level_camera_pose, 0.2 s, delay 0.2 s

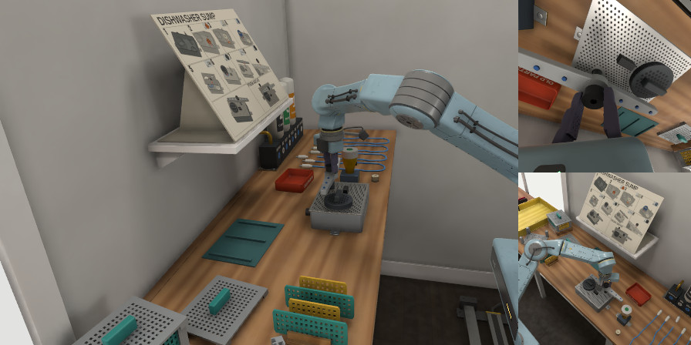R 177 441 1085, 2 100 1, 36 0 -93, 29. Camera 572, -3 37 93, 100 9 0
R544610521502600501536500407029

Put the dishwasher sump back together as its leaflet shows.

R542610521502600501488501401019
